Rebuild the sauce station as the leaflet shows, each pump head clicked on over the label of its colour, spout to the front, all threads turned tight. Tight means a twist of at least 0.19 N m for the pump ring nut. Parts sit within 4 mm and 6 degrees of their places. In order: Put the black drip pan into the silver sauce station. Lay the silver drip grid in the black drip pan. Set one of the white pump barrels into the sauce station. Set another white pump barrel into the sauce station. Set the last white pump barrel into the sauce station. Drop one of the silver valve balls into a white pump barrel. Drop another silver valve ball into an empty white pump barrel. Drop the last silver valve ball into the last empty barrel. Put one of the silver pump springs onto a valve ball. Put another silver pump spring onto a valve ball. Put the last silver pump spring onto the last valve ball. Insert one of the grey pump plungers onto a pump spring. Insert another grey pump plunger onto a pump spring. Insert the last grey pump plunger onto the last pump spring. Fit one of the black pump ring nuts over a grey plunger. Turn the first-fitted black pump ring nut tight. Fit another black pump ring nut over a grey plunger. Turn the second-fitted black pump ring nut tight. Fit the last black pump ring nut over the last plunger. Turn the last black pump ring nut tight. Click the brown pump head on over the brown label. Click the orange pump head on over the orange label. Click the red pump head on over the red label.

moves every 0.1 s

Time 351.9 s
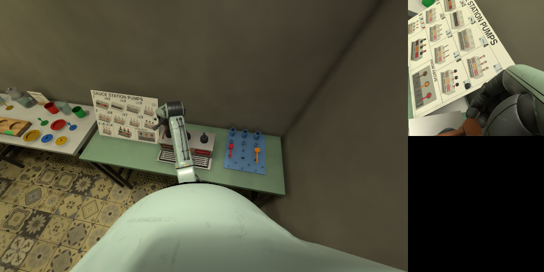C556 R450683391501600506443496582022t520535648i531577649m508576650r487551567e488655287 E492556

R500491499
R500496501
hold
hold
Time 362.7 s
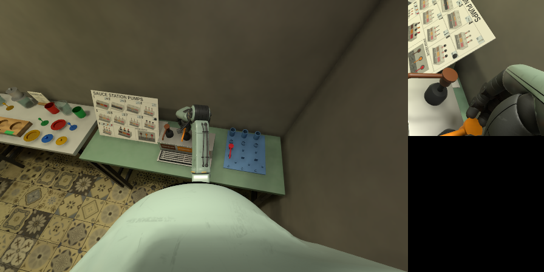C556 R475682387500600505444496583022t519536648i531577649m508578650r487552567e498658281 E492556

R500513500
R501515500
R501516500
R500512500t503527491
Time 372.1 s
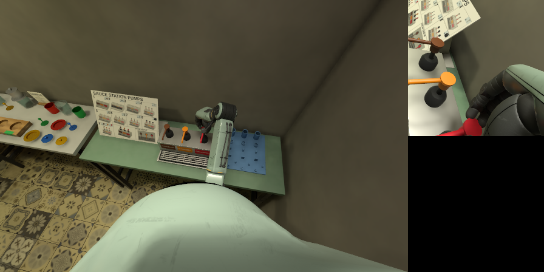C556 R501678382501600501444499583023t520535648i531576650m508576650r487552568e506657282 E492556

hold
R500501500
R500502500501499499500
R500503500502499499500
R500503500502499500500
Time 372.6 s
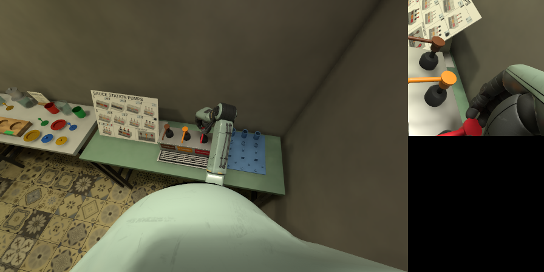C556 R501679382502600502443499582023t520535648i531576650m508576650r487552568e506658281 E492556

R501505500
R501508500
R500510500t501527491
R499510499
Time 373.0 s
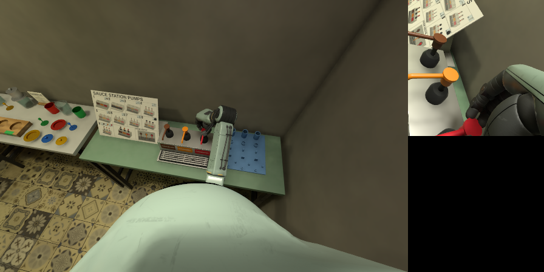C556 R501682382501600504442498582023t520535648i531576650m508576650r487552568e506658280 E492556

R500510499500500499500
R500512500
R500514500
R500515499
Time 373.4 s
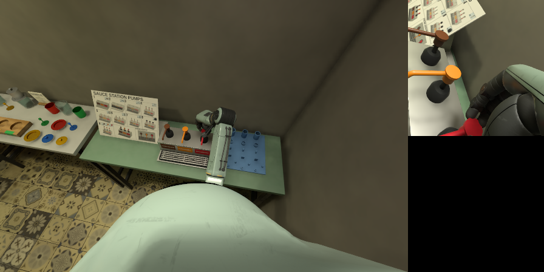C556 R501684383502600505442497582022t519535648i531576650m508576650r487552568e506659280 E492556

R500512500
R500510500t503527491
R500505500
R500499500
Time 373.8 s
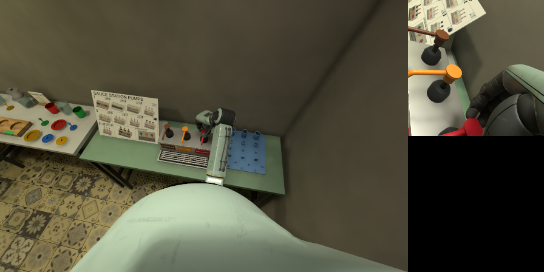C556 R501684383502600505442497582022t519535648i531576650m508576650r487552568e506659280 E492556

R500493500
R501488500
R500487499
R500491499
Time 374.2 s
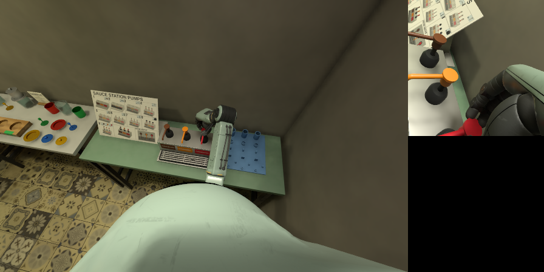C556 R501681382502600504442498582023t519535648i531576650m508576650r487552568e506658280 E492556

hold
hold
hold
hold
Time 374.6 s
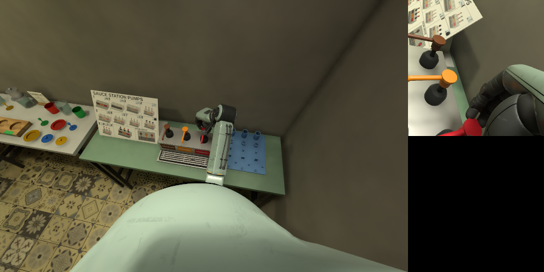C556 R501680382502600504442498582023t519535648i531576650m508576650r487552568e506658281 E492556

R500503500
R500508500
R500510500
R500509500t502521494i499490497m500489496
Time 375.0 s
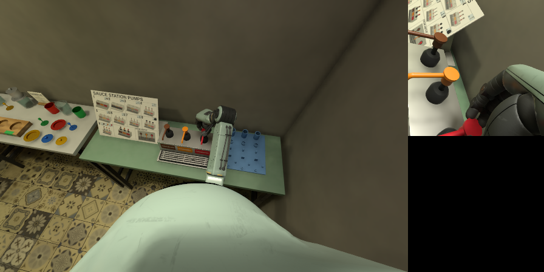C556 R501683382502600504442498582023t519535648i531576650m508576650r487552568e506658280 E492556

Rt501507498i500497499m500496498
Rt500499500i500501500m500501500
R500498500
Ri499501500m500501500
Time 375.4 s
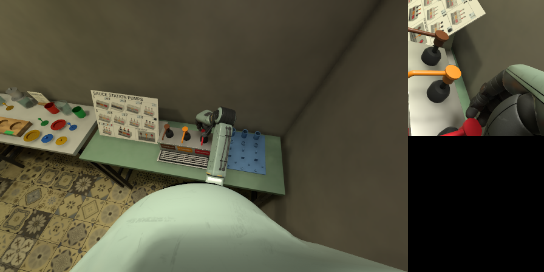C556 R501684382502600504442498582026t519532648i531578650m508578650r487552568e506658279 E492556

Rt500500499
R500497500t500498500i500503500m500503500
R500490500t500493500i500507500m500508500r500498503
R500482499t500497501i500504500m500505500r500498505
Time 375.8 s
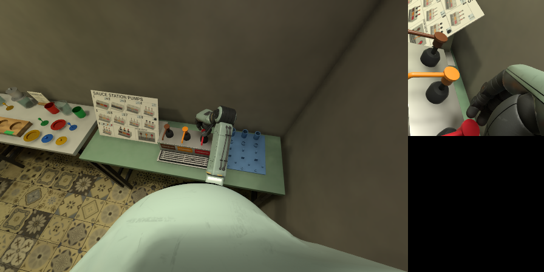C556 R501681382502600504442498582032t519530648i531581650m508581650r487552568e506658280 E492556

R500476494t500496500i500504500m500505500r500497507
R501473488501501500500t500495500i500505500m500505500r500499507
R502474479503502500500t500492500i500509500m500508500r500499506
R502478471504503500500t500490500i500511500m500510500r500499504
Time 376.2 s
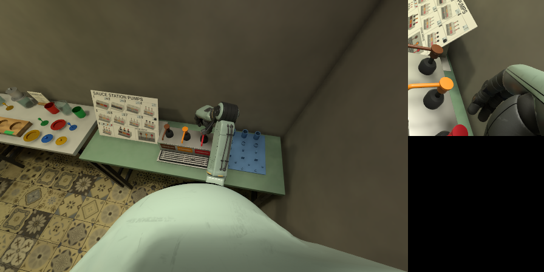C556 R501670376502600507444496583046t519524648i531588650m508589650r487549577e506659278 E492556

R503479467504504500500t500489500i500511500m500510500r500499503
R503480467504504501500t500491500i500509500m500509500
R503481468504503500500
R503482470503503500500
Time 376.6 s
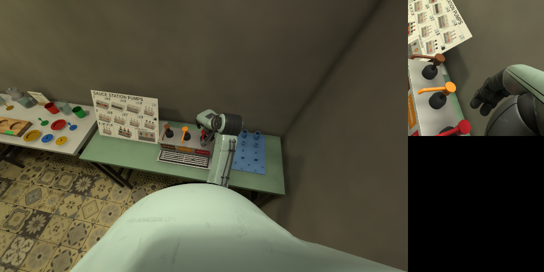C556 R503661363503599514448489585069t519512649i531600650m508600650r487548580e505662268 E492556

R502486477502502500500
R501491485502501500500
R500496493
hold
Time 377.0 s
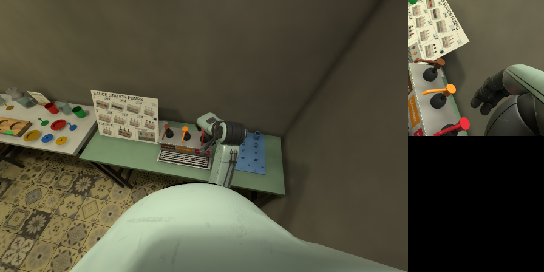C556 R503656356503598518450486586070t519512649i531601650m508601650r487548580e504663263 E492556

hold
R500500500
hold
hold
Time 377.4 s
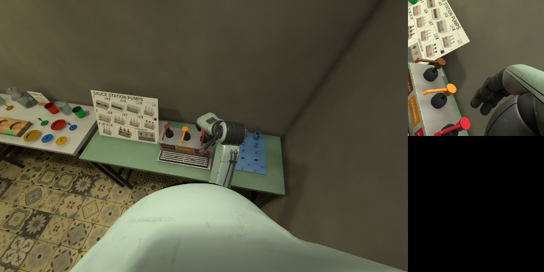C556 R503656355503598517450486586070t519512649i531601650m508601650r487548580e504663263 E492556

hold
hold
hold
hold
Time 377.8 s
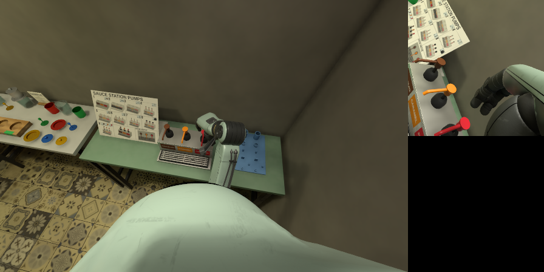C556 R503656355503598517450486586070t519512649i531601650m508601650r487548580e504663263 E492556

hold
